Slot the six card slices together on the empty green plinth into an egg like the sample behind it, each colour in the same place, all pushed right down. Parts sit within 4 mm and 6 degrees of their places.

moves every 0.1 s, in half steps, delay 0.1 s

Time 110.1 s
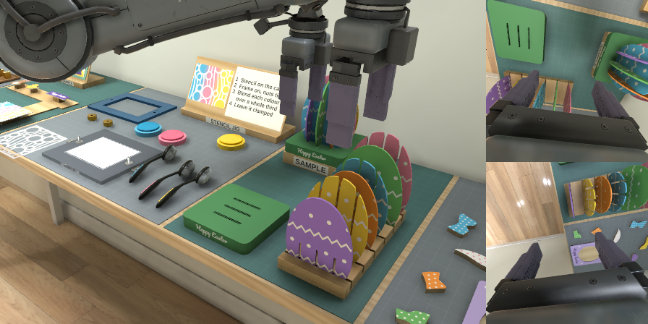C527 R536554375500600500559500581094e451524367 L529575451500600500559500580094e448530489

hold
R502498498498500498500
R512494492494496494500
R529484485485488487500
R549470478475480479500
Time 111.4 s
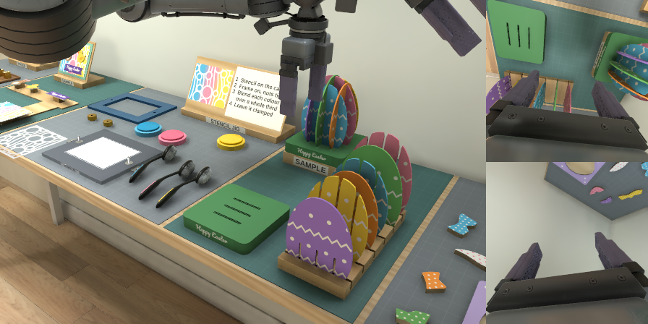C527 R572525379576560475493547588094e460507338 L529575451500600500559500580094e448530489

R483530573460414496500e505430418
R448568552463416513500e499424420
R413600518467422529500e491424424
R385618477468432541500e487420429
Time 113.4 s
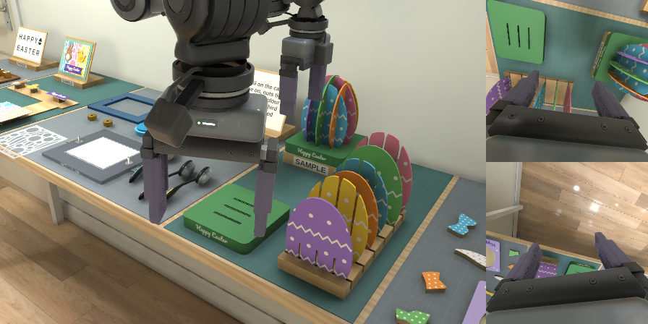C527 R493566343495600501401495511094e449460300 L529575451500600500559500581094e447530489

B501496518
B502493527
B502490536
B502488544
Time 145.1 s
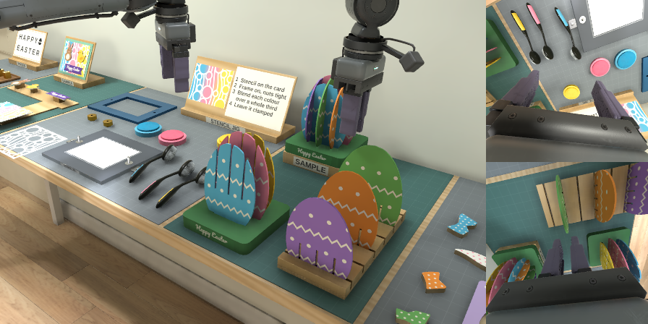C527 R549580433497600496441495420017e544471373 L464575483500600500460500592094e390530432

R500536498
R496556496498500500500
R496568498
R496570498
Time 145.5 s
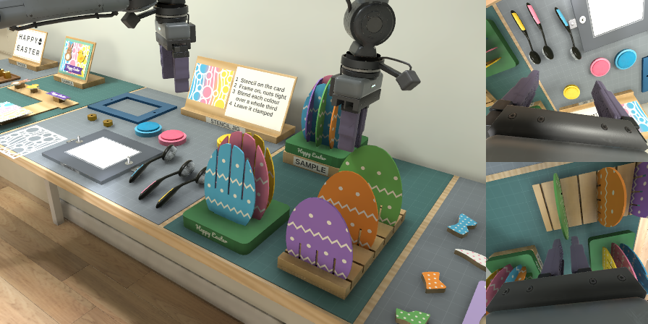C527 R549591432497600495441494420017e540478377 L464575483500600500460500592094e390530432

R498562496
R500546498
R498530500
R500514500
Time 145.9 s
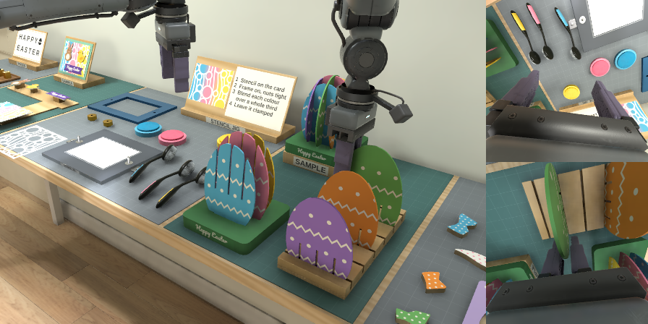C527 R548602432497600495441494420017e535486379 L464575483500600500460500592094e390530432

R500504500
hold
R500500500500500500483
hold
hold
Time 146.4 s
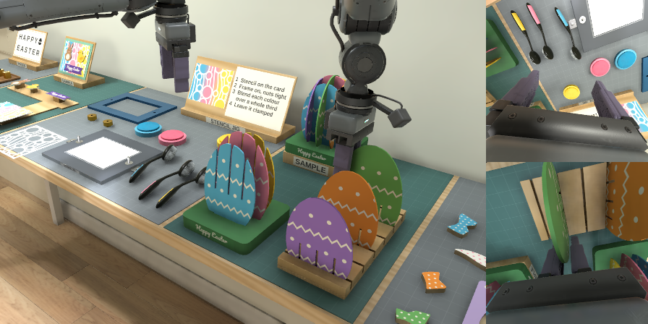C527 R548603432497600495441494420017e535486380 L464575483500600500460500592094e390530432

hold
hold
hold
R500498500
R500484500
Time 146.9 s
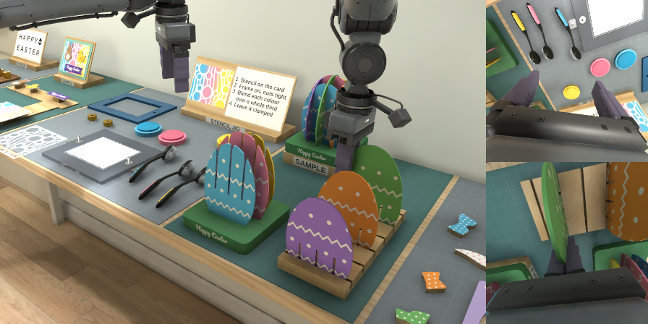C527 R548602432497600495441494420006e535486379 L464575483500600500460500592094e390530432

R500464502
R496444502500496500500
R488432498500488500500
R472438493502478500500
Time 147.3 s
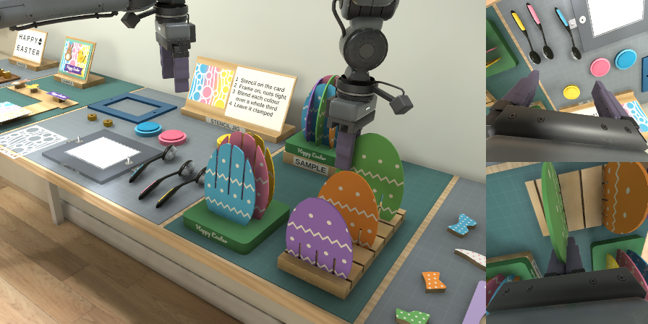C527 R548593432497600495443495418006e541478375 L464575483500600500460500592094e390530432

R460452488502468500500e525456481
R453462486500464502500
R455464486500464502500
R455464486500464500500
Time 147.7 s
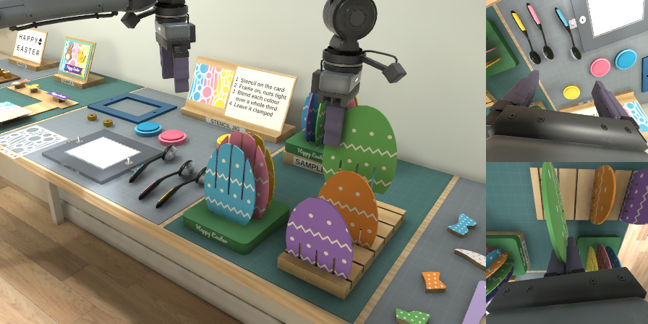C527 R539582429498600496464496407006e545470371 L464575483500600500460500592094e390530432

R454464488500462500500
R454466488502462502500
R455466486502464502500
R455464486500464500500
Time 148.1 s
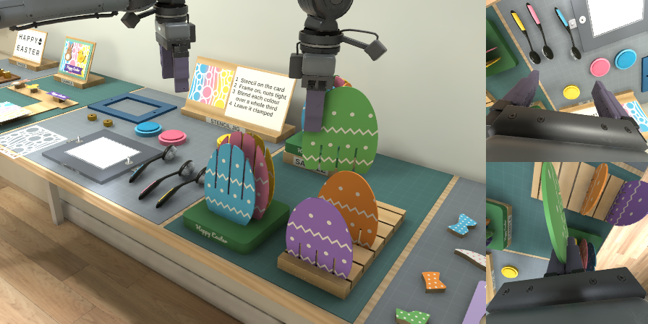C527 R528574426499600497493497400006e547463370 L464575483500600500460500592094e390530432

R452464488500464500500
R454464488502464500500e500468508
R455466486502464500500e500468506
R455466486500464502500e498470510
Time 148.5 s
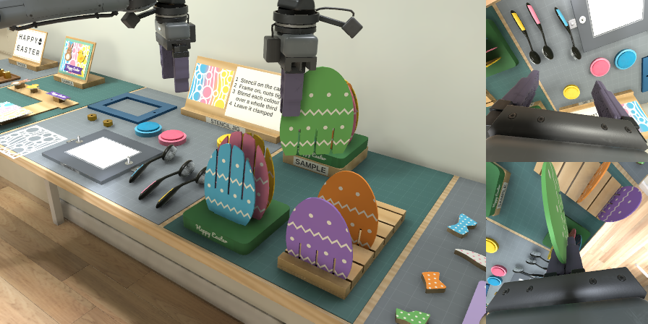C527 R518566423500600498521498402006e548456371 L464575483500600500460500592094e390530432

R454464488500464502500
R454464488500462500500
R452464488502462500500
R452464488502464500500
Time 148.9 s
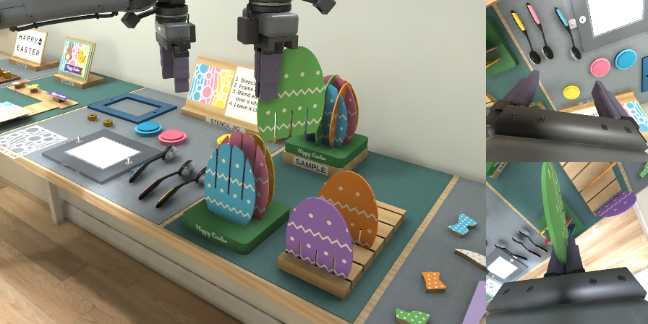C527 R508558421500600498548498413006e547450373 L464575483500600500460500592094e390530432

R455464486500464500500
R455466486500464502500
R454470488502464502500
R462494490502470500500
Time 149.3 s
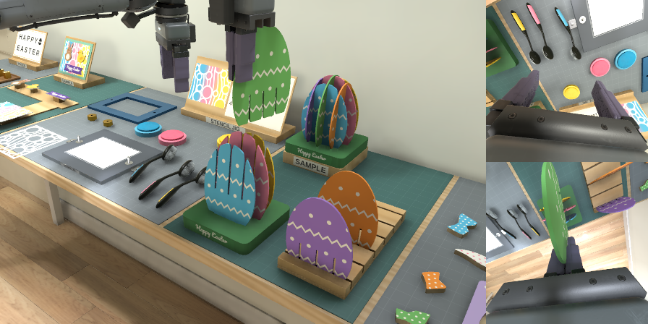C527 R497550418500600499571500430006e545444376 L464575483500600500460500592094e390530432

R470520493500478500500
R482534495
R496534498500496500500
R500520500
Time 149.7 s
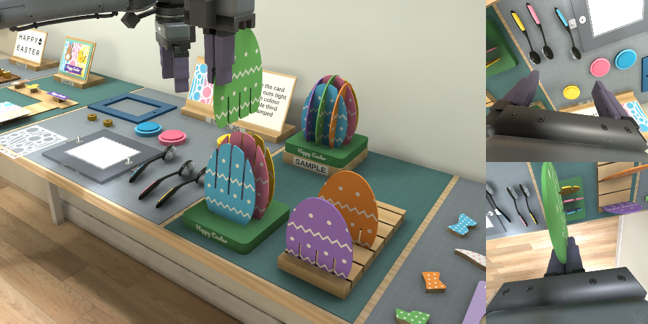C527 R492555416500600500580500440006e543449379 L464575483500600500460500592094e390530432

hold
hold
hold
R502510498
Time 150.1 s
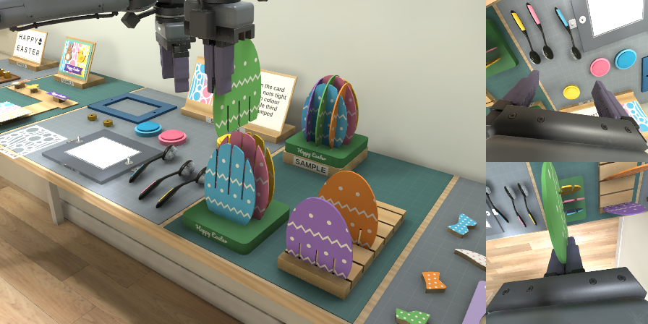C527 R492556416500600500580500441006e543450380 L464575483500600500460500592094e390530432

R502520496
R500524498
R500528500e498514506
R502536500e496520506
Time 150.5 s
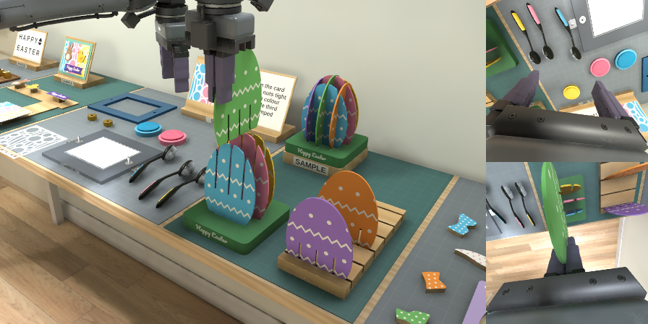C527 R492562416500600500580500441006e543453380 L464575483500600500460500592094e390530432

R502546500e494534506
R500562500502500500500e494542506
R500572500
R502568502
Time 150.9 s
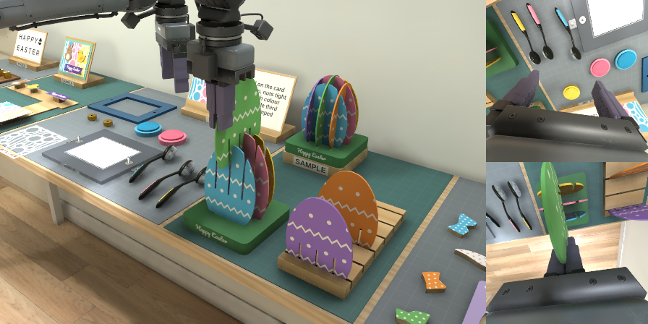C527 R492575416500600500580500441006e542462381 L464575483500600500460500592094e390530432

R502558502
R500534502
R500510500
hold
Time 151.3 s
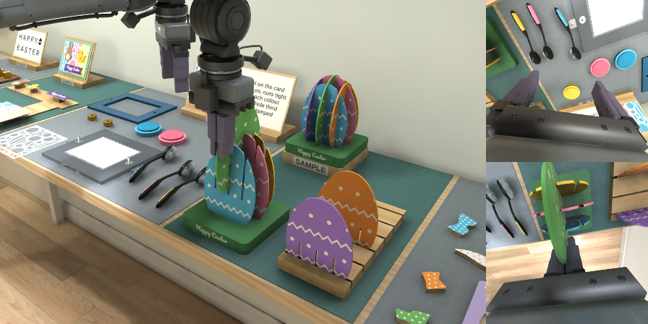C527 R492583416500600500580500441006e540468382 L464575483500600500460500592094e390530432

hold
R500506500
R500514498
R500518498
R500518500e498524492
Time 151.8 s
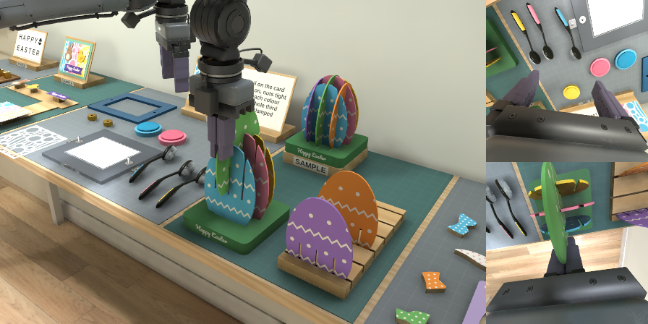C527 R492585416500600500580500441006e540470382 L464575483500600500460500592094e390530432

R498520498e498532488
R496524494e496532490
R496530494e494532492
R498532496e492538488
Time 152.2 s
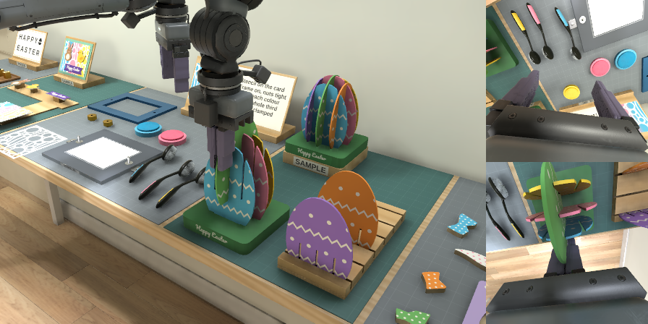C527 R492590415500600500580500441006e539477379 L464575483500600500460500592094e390530432

R498530498e493538486
R500528500e492532488
R500520500500500500500e494522494
R500512500
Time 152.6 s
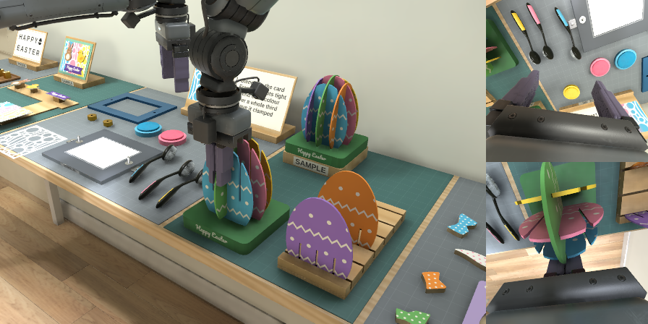C527 R492597415500600500580500441006e538484377 L464575483500600500460500592094e390530432

R500506500
hold
hold
R500502500500500500511
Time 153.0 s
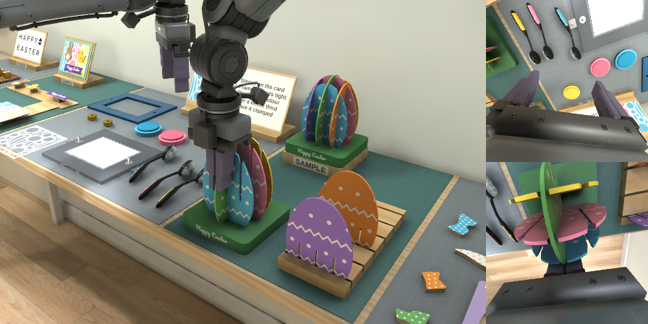C527 R492598415500600500580500441006e538484376 L464575483500600500460500592094e390530432

hold
hold
hold
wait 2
R500496500
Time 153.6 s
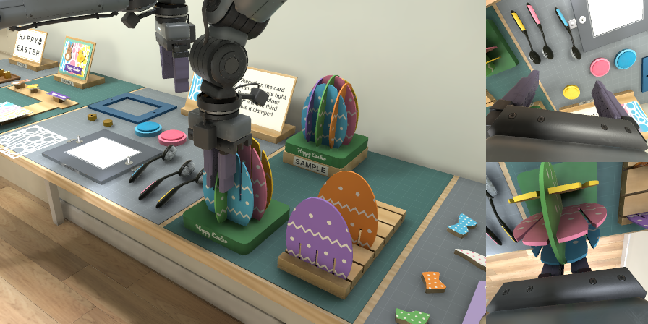C527 R492598415500600500580500441017e538484376 L464575483500600500460500592094e390530432

R500478500
R500454500
R500428500
R500410500500502500500
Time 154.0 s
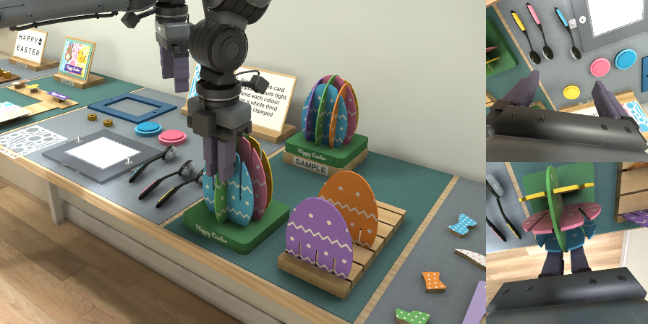C527 R492588415500600500580500441017e541478376 L464575483500600500460500592094e390530432

R504404498500506500500
R508412494498512500500
R514442489498522500500
R521474485500532500500
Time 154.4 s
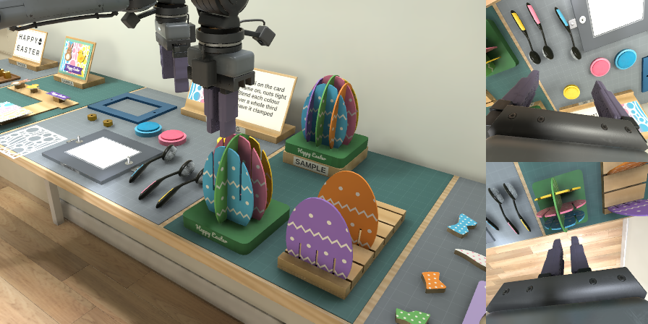C527 R493570414500600500574500433017e545468373 L464575483500600500460500592094e390530432

R521494481502536500500e515494469
R523502483502536500500
R523506483500536500500
R521506483500536500500
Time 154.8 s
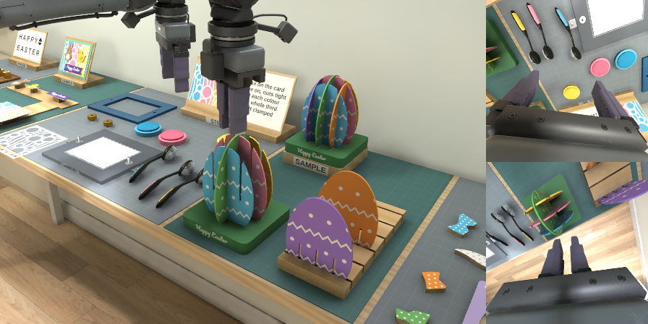C527 R498570410500600501552501415017e548468366 L464575483500600500460500592094e390530432

R521506483502536500500
R523508483502536500500
R523508483500534500500
R523506483500534500500
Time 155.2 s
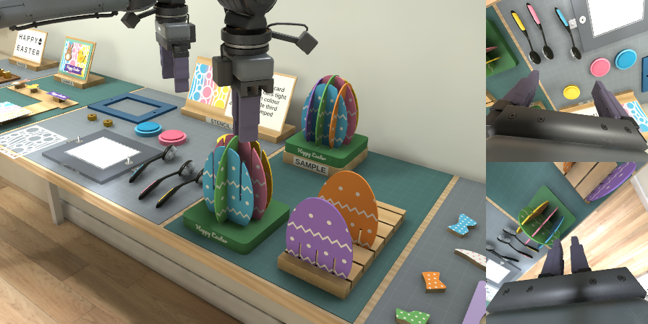C527 R503572406501600502527502404017e550470358 L464575483500600500460500592094e390530432

R523506483502536500500
R523506483502536500500
R523506483502534500500
R523508483502534500500e505500470
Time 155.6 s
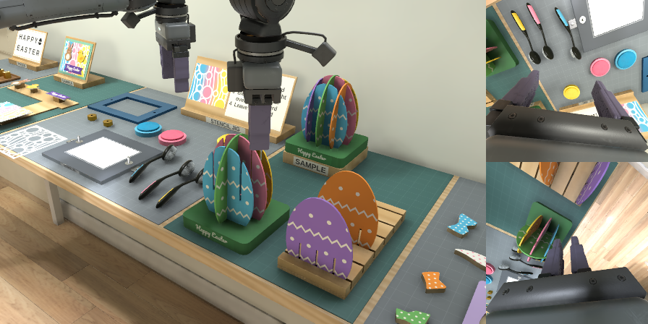C527 R508573402501600503500503400017e552471350 L464575483500600500460500592094e390530432

R521508483500536500500
R521506485500536500500
R523506483502534500500
R523508481502534500500
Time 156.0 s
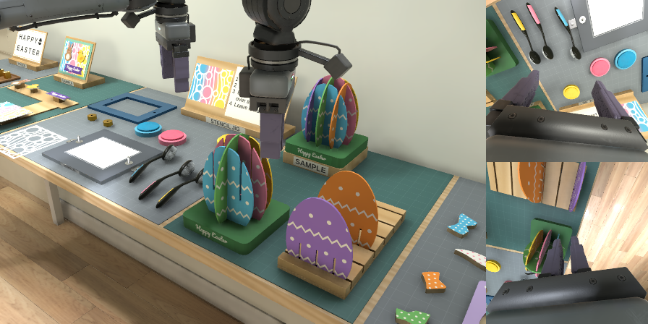C527 R513574398502600503472504404017e552472344 L464575483500600500460500592094e390530432

R523510483502536500500
R523514485502536500500
R521520485500530500500
R517524487500526500500
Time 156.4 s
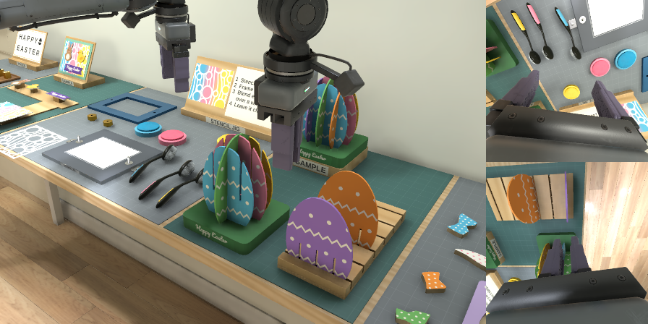C527 R518578394503600504448505414017e552474337 L464575483500600500460500592094e390530432

R510526492500518500500
R506526496500510500500
R502516500
hold
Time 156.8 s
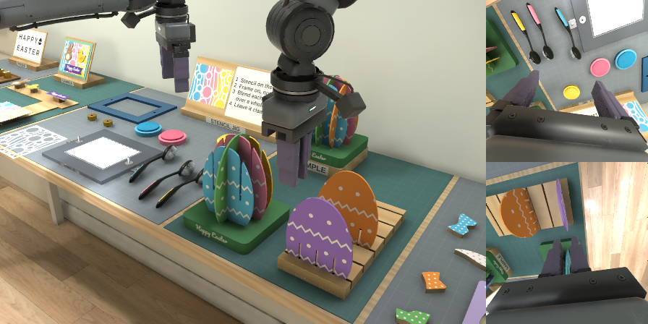C527 R520583393503600503440505420017e551477335 L464575483500600500460500592094e390530432

hold
R500502500
R502514498
R502528496502498502500
R502546498e492520502
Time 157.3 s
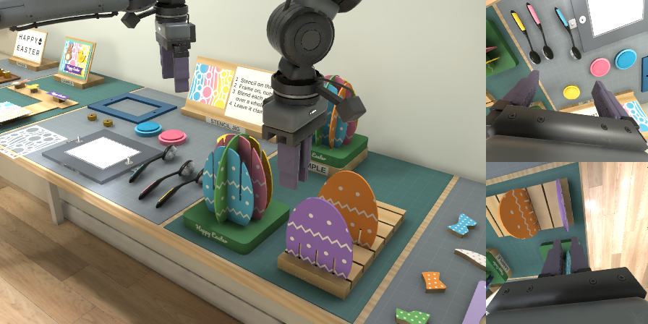C527 R520585393503600504441505420017e550479334 L464575483500600500460500592094e390530432

R502560502e490528512
R502560504
R502552502
R502540502
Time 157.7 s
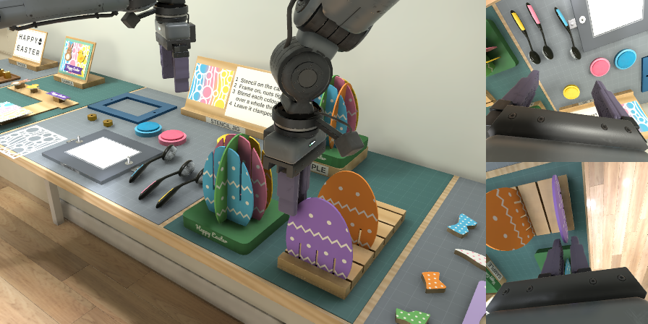C527 R521597393502600504441505419017e548486336 L464575483500600500460500592094e390530432

R500528502
R500512500
R500502498
hold
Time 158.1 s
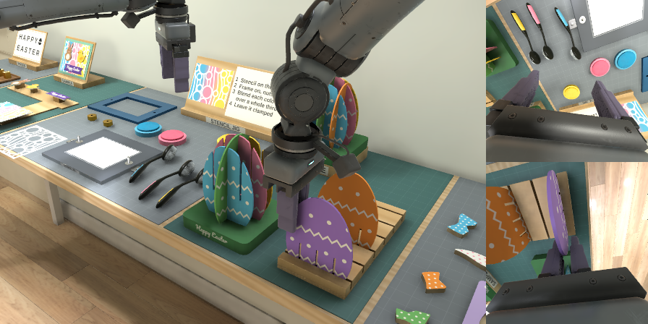C527 R521602394502600504441505419017e547488337 L464575483500600500460500592094e390530432

R500500500500500500483
hold
hold
hold
hold
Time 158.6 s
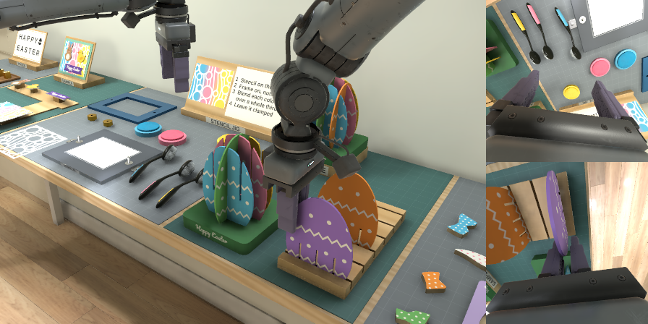C527 R521603393502600504441505419009e547488337 L464575483500600500460500592094e390530432

hold
R500498500
R500482500
R500464498
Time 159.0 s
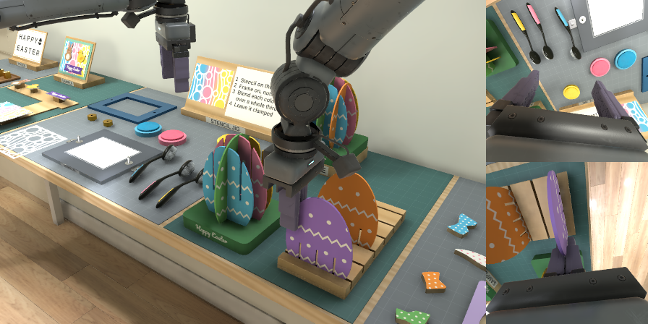C527 R521601394502600505441505419006e547487336 L464575483500600500460500592094e390530432

R496444500500496500500
R488430506500488500500e516458507
R481438513498476500500
R475452519498466500500
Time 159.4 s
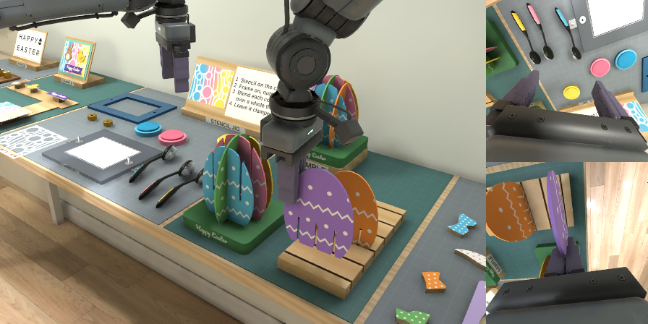C527 R518587395502600504449505414006e550479337 L464575483500600500460500592094e390530432

R469458523498464500500
R471460523498464500500
R471462523498462500500
R471464523498462500500
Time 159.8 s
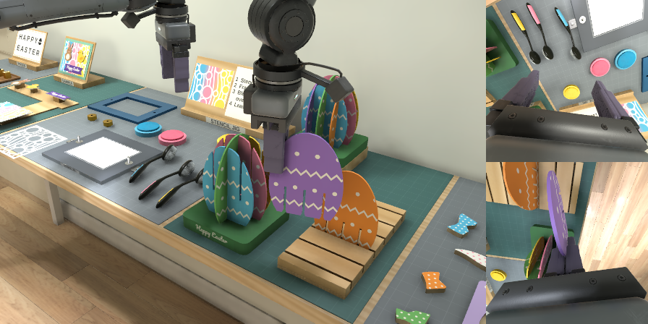C527 R512578400501600504476504403006e551474346 L464575483500600500460500592094e390530432

R471464523498464500500
R471462523498464500500
R471462521500462500500
R471464521500462500500e496470542
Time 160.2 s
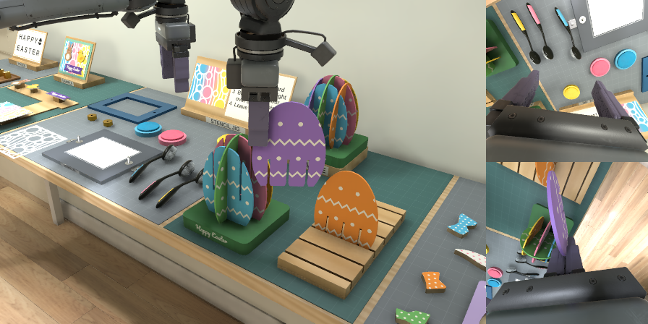C527 R505570405500600503505503400006e551470354 L464575483500600500460500592094e390530432

R471462523498464500500
R471462523498464500500
R471462521498464500500
R473462521498464500500
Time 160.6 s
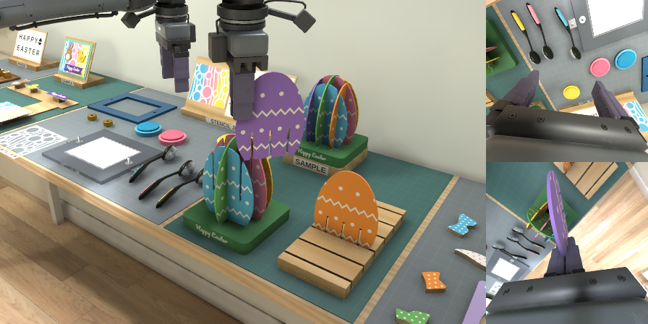C527 R499561410500600502533502406006e549463364 L464575483500600500460500592094e390530432

R473462523500462500500e486466541
R471464523500462500500e482442551
R471464523498464500500e480444551
R473464521498464500500
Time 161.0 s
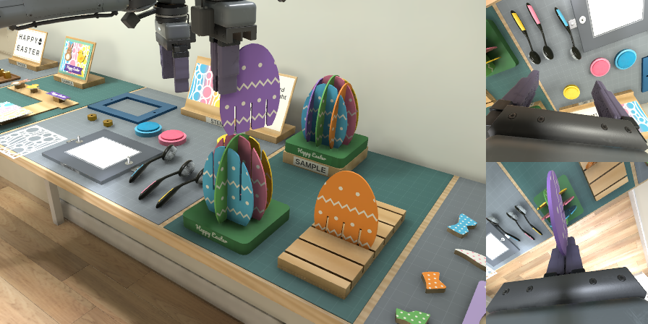C527 R492553415500600501559501419006e546453375 L464575483500600500460500592094e390530432

R471466521500464500500
R473476521500464500500
R479514517498472500500
R486552511500482500500
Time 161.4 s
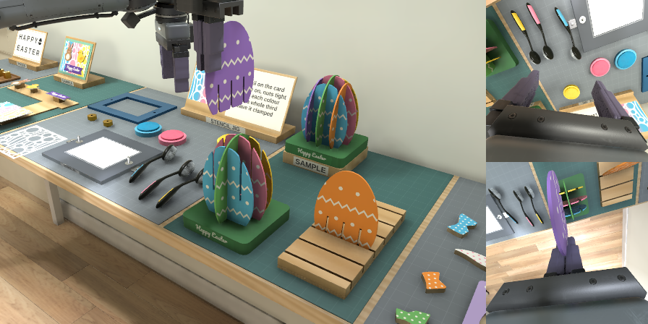C527 R487550419500600500578500437006e542450382 L464575483500600500460500592094e390530432

R492556506500490500500
R498540502
R500520500
hold
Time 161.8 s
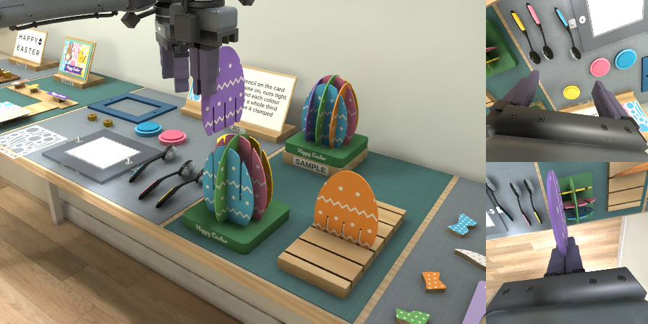C527 R486559420500600500581500441006e540457384 L464575483500600500460500592094e390530432

hold
hold
R502508500
R502520498
R500526498
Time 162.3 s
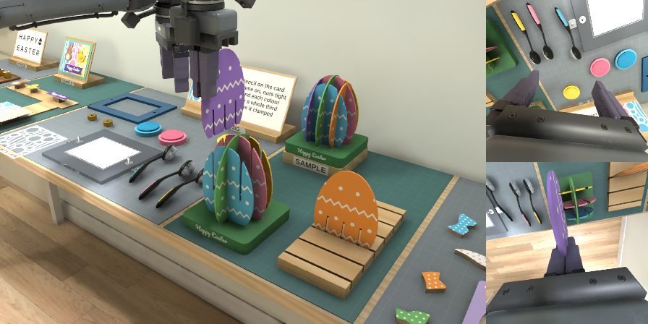C527 R486561420500600500580500441006e540458384 L464575483500600500460500592094e390530432

R500528500
R500534502
R498542502
R498558500
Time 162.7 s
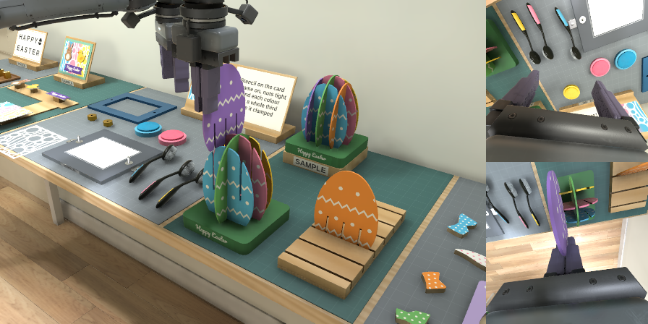C527 R486568420500600499580500441006e539464385 L464575483500600500460500592094e390530432

R500572500
R500578500e486548503
R500574500e486556495
R500568500e489564484
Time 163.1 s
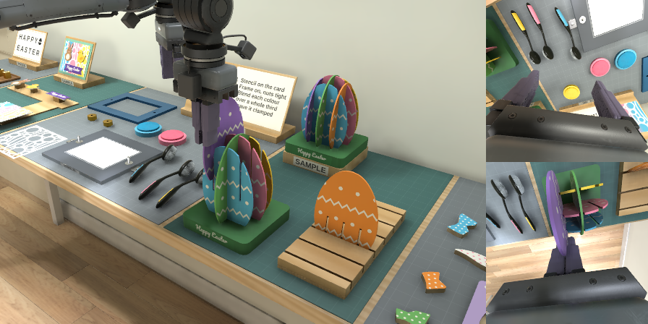C527 R486584420500600499580500441006e536475385 L464575483500600500460500592094e390530432

R500562498e489556484
R500550500e491548484
R502536502e493542480
R502518500e497524486
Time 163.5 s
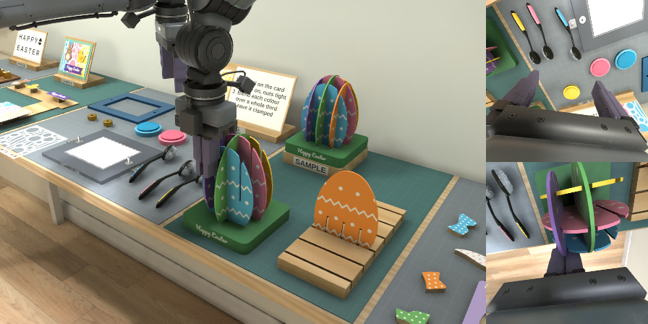C527 R486597420500600499580500441006e534487381 L464575483500600500460500592094e390530432

hold
hold
hold
R500500500500498500511
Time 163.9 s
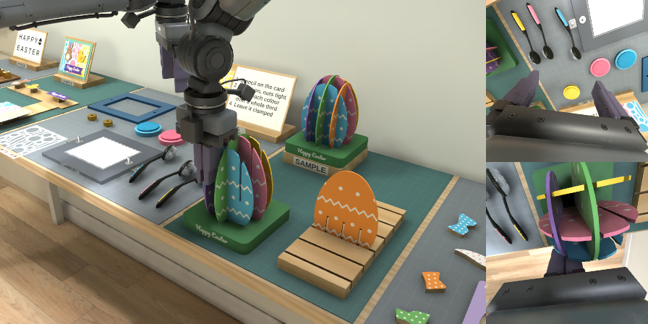C527 R486598420500600500580500441006e534488380 L464575483500600500460500592094e390530432

hold
hold
hold
R500498500
